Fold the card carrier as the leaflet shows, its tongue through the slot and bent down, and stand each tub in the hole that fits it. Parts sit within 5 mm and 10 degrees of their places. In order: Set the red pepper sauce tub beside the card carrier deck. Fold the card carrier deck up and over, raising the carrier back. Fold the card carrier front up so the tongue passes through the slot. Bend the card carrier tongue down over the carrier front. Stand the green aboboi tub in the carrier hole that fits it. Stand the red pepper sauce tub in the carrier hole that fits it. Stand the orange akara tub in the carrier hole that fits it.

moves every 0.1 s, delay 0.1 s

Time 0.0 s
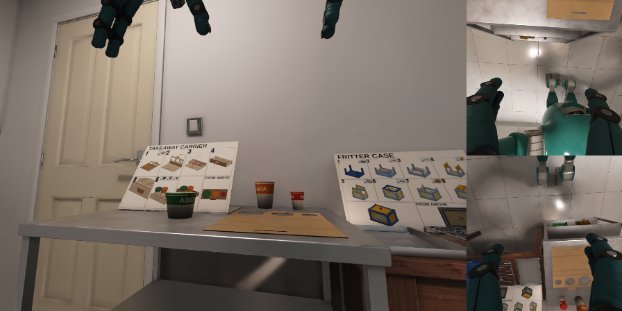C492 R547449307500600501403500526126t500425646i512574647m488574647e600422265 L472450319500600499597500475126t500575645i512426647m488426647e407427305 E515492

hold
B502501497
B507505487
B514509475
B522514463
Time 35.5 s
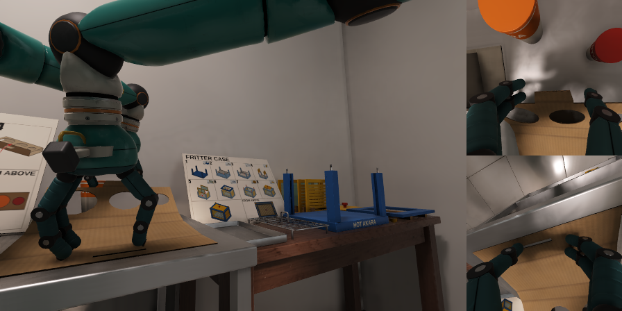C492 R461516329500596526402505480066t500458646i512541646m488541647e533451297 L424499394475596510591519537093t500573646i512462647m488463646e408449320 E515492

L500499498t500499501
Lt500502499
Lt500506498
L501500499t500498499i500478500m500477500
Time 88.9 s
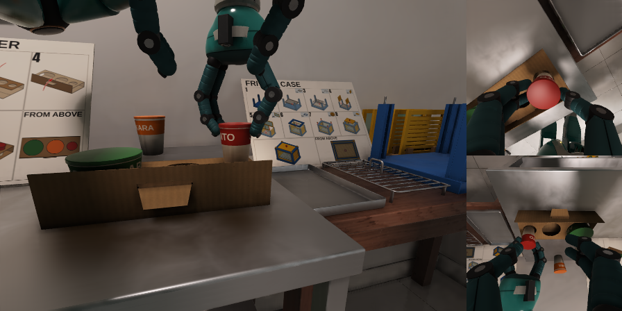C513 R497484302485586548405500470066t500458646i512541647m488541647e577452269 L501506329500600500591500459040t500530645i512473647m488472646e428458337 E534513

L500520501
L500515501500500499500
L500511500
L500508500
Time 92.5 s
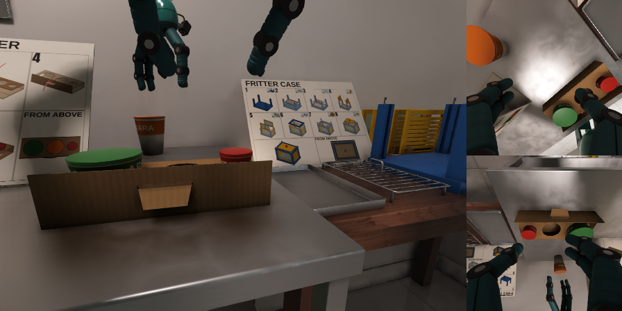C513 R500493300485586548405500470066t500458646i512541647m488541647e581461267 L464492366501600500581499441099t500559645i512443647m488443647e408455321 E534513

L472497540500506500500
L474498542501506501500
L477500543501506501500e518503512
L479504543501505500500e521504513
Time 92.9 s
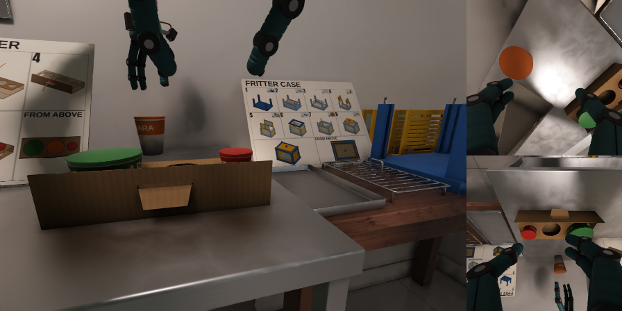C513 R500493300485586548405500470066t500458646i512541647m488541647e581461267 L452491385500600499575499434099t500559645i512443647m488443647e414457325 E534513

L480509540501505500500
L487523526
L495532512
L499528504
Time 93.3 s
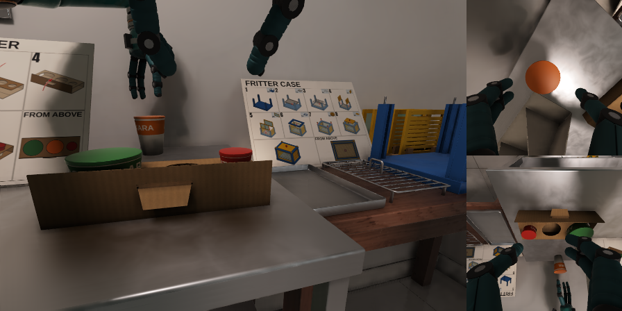C513 R500493300485586548405500470066t500458646i512541647m488541647e581461267 L446498396501600499572499431099t500559645i512443647m488443647e420459329 E534513

L501517501
L501507500
L501502500
hold
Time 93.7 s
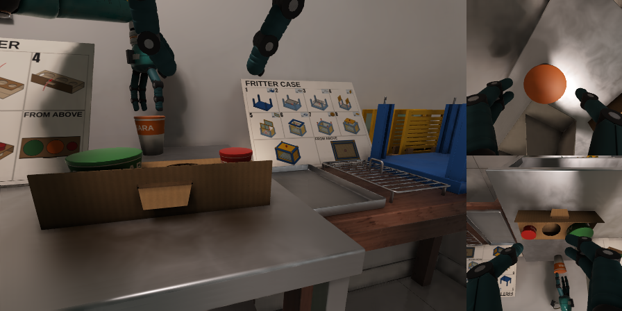C513 R500493300485586548405500470066t500458646i512541647m488541647e581461267 L446505397500600500572500431099t500559645i512443647m488443647e418462329 E534513

hold
L500505499t500497500i500502500m500502500
L501510498t500494500m500503500
L500514499t500498500m500502500
L500515500t500497500m500502500
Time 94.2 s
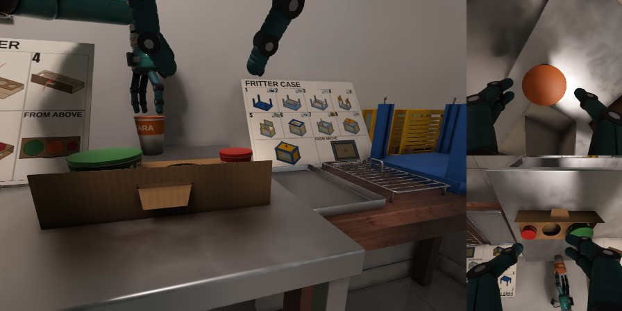C513 R500493300485586548405500470066t500458646i512541647m488541647e581461267 L446508396500600500572500431094t500555645i512444647m488445647e417463328 E534513

L500514500t500494501i500504501m500504501
L500511500t500501500i500501500m500501500
L500506500m500499500
L500502500
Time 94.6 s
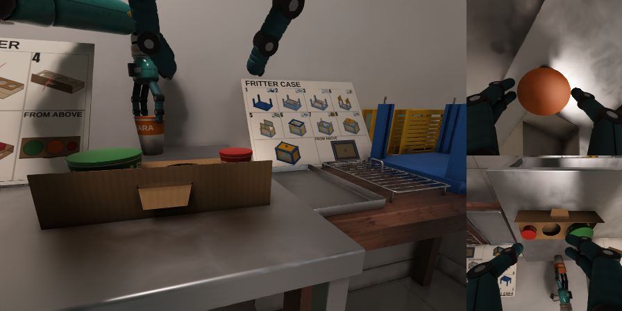C513 R500493300485586548405500470066t500458646i512541647m488541647e581461267 L446513396500600500572500431088t500552646i512446647m488447647e416464328 E534513

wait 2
Lt500495500i500503500m500504500
Lt500494500i500504500
Li500504500m500504500
Li500504500m500504500
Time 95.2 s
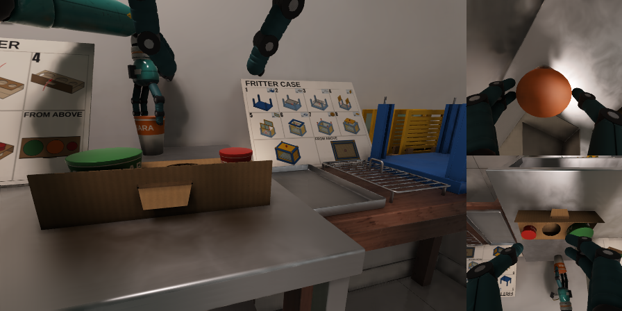C513 R500493300485586548405500470066t500458646i512541647m488541647e581461267 L446514396500600500572500431087t500552645i512448647m488448647e416464328 E534513

Li500504500m500505500
Lt500499500i500505500
Lt500498500i500505500m500505500
Lt500497500i500505500m500505500
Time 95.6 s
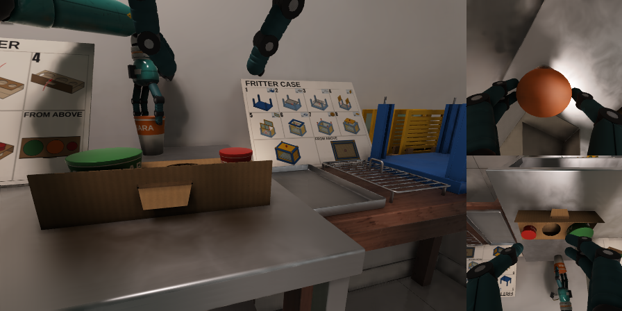C513 R500493300485586548405500470066t500458646i512541647m488541647e581461267 L446514396500600500572500431079t500550645i512453647m488453647e416464328 E534513

Lt500496500i500505500m500505500
Li500505500m500505500
Lt500502500i500500499m500499500
Lt500498500i500502500m500502500
Lt500493500i500504500m500504500
Lt500490500i500506500m500507500
L500499500i500506500
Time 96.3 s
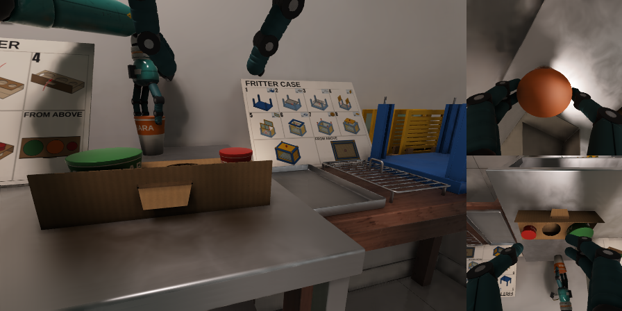C513 R500493300485586548405500470066t500458646i512541647m488541647e581461267 L446514396500600500572500431072t500547645i512457647m488457647e416464328 E534513

L500494500t500491499i500508499m500509499
L500487500
L500475500t500491500
L500465499
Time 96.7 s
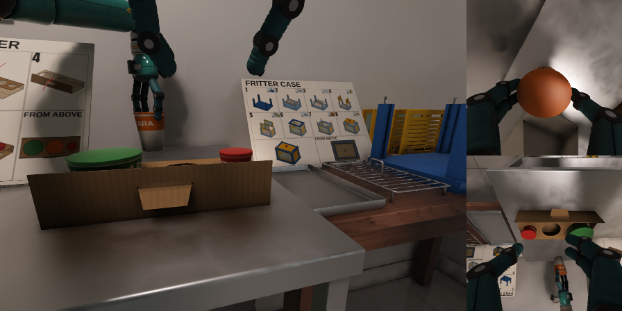C513 R500493300485586548405500470066t500458646i512541647m488541647e581461267 L446510396500600500572500431070t500546645i512458646m488458647e417464328 E534513

L503461493
L507464485
L514475473
L521487462
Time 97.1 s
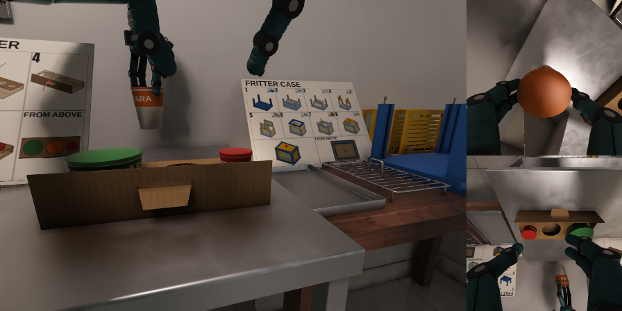C513 R500493300485586548405500470066t500458646i512541647m488541647e581461267 L449493390500600500572500431070t500546646i512458646m488458647e416458327 E534513

L523495457
L524498455
L524500455499500500500
L524500455
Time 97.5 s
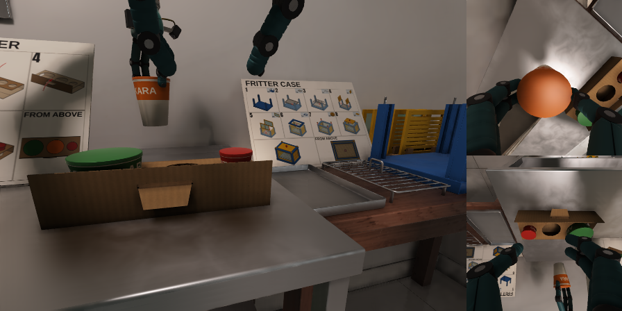C513 R500493300485586548405500470066t500458646i512541647m488541647e581461267 L459491373500600501572501431070t500546646i512458646m488458647e409456322 E534513

L524500455
L524500455
L524500456
L525500456
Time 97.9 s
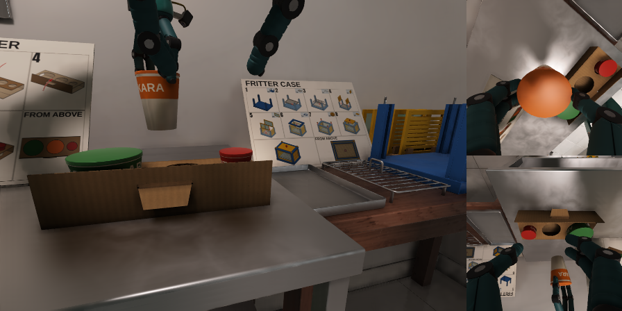C513 R500493300485586548405500470066t500458646i512541647m488541647e581461267 L471491351500600501572500431070t500546646i512458646m488458647e406453319 E534513

L525500455e506498504
L524500456
L523500457
L521502462500500500500
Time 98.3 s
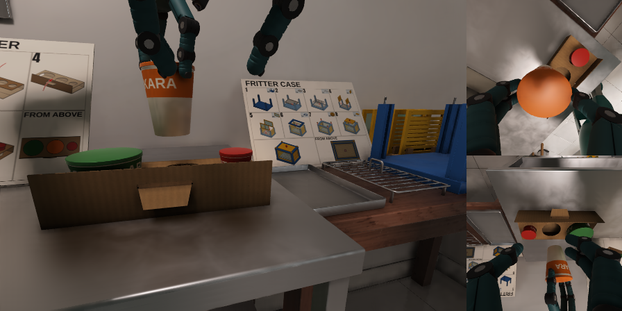C513 R500493300485586548405500470066t500458646i512541647m488541647e581461267 L481491331500600500572500431070t500546646i512458646m488458647e410453322 E534513

L515510474
L508518486
L503519494
L500514498
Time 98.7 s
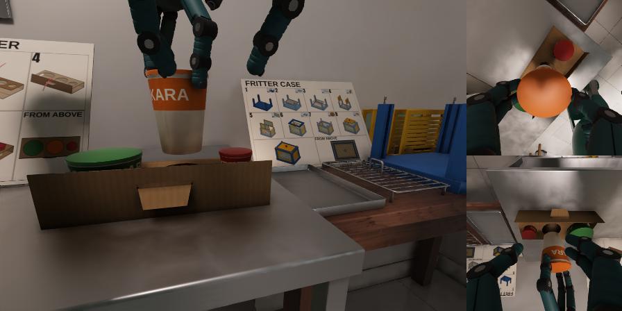C513 R500493300485586548405500470066t500458646i512541647m488541647e581461267 L486498323500600501572500431070t500546646i512458646m488458647e413455324 E534513

L500508500
hold
hold
hold
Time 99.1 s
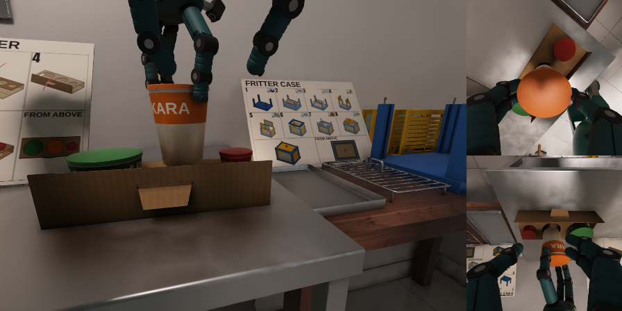C513 R500493300485586548405500470066t500458646i512541647m488541647e581461267 L486500323500600500572500431070t500546646i512458646m488458647e412456324 E534513

L501505499
L501512499
L500519499
L500523501
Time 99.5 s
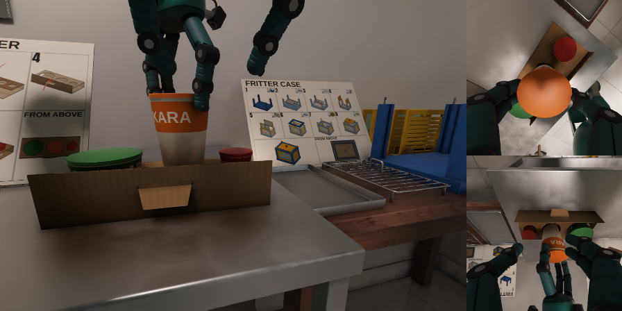C513 R500493300485586548405500470066t500458646i512541647m488541647e581461267 L486505323500600500572500431070t500546646i512458646m488458647e412457324 E534513

L500520501
L500515500
L500511500
L500508500
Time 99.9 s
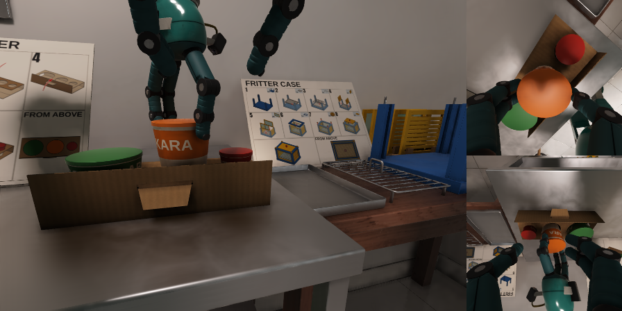C513 R500493300485586548405500470066t500458646i512541647m488541647e581461267 L486512323500600500572500431070t500546646i512458646m488458647e411459324 E534513

hold
L500501500
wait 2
L500499500t500493500i500505500m500506500
L500498500t500498500i500502500m500502500
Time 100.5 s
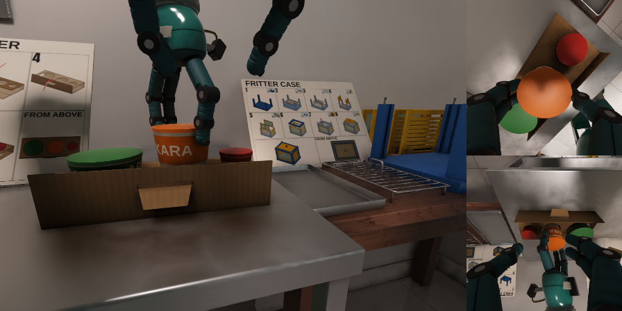C513 R500493300485586548405500470066t500458646i512541647m488541647e581461267 L486513323500600500572500431070t500546646i512458646m488458647e411459324 E534513

Lt500501500i500499500m500499500
Lt500502500i500498500m500498500
Lt500503500i500497500m500497500
Lt500504500i500496500m500496500
Lt500508500i500490500m500491500
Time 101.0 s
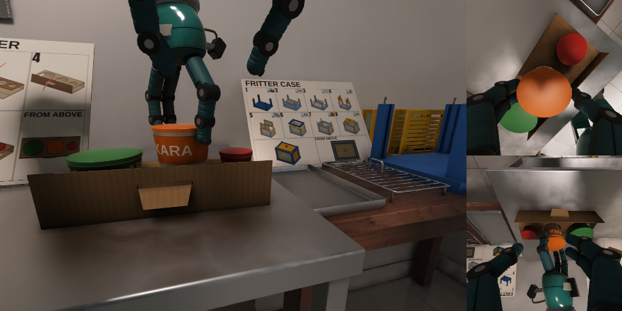C513 R500493300485586548405500470066t500458646i512541647m488541647e581461267 L486513323500600500572500431078t500550646i512455646m488455647e411459324 E534513

Lt500505500i500492500
hold
hold
R505499498 L500495500
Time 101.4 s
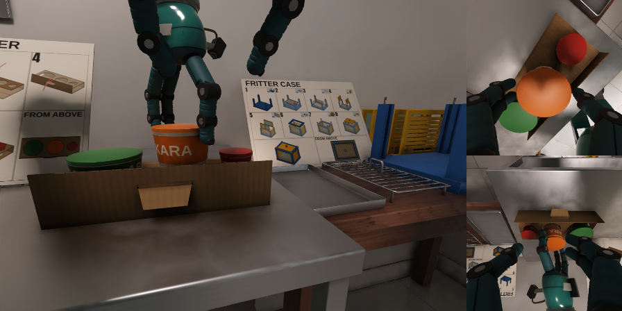C513 R500493300485586548405500470066t500458646i512541647m488541647e581461267 L486513323500600500572500431090t500554646i512447647m488447647e411459324 E534513

R511497495 L500489500
R518494492 L500481500
R523493490 L498475499
R525493489 L492472497
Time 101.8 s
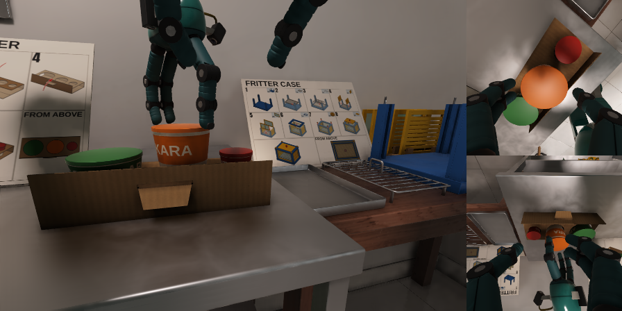C513 R507490297485586548405500470066t500458646i512541647m488541647e588461264 L486505323500600500572500431090t500554646i512447647m488447647e412457324 E534513

R524492489 L485471496
R519494491 L478471494
R512496494 L474472493
R506498497 L474474493
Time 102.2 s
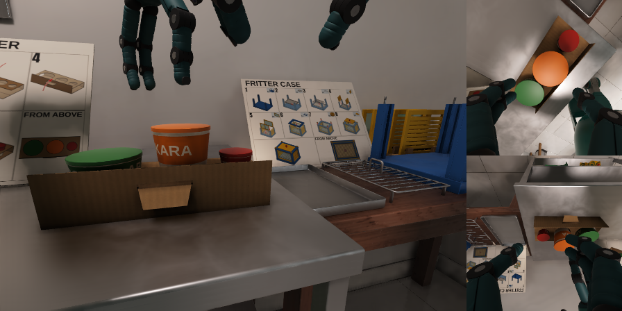C513 R515488293485586548405500470066t500458646i512541647m488541647e594461260 L478493321500600500572500431090t500554646i512447647m488447647e406452319 E534513

L477477494
L484484496
L491490498
L496495499
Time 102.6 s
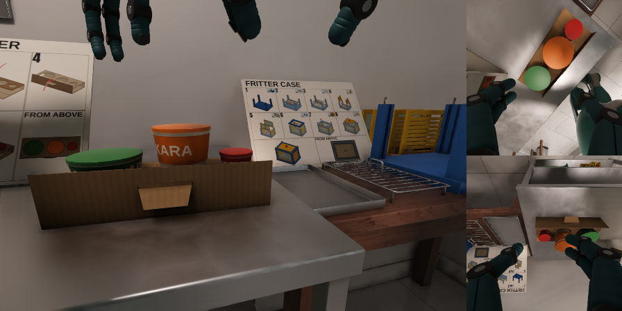C513 R516488293485586548405500470066t500458646i512541647m488541647e596461259 L470484319500600500572500431090t500554646i512447647m488447647e398446308 E534513

hold
hold
hold
hold
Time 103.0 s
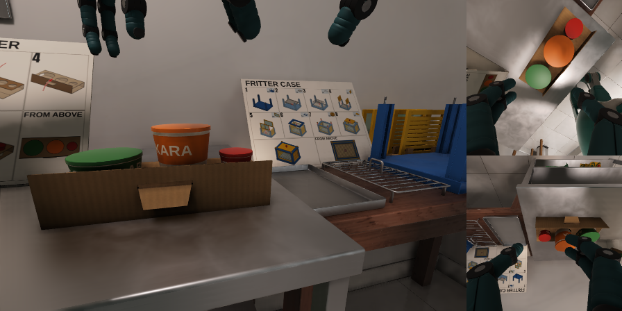C513 R516488293485586548405500470066t500458646i512541647m488541647e596460259 L469484319500600500572500431090t500554646i512447647m488447647e398445307 E534513

hold
hold
hold
hold
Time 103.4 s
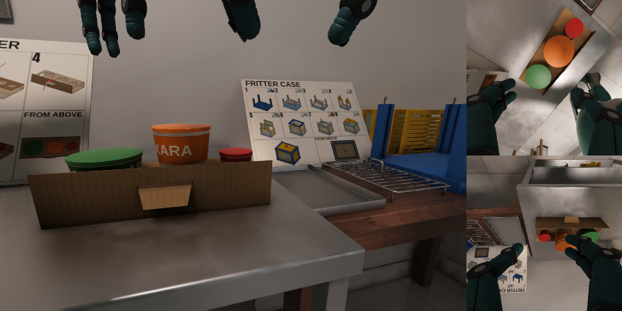C513 R516487293485586548405500470066t500458646i512541647m488541647e596460259 L469484319500600500572500431090t500554646i512447647m488447647e398445307 E534513

done
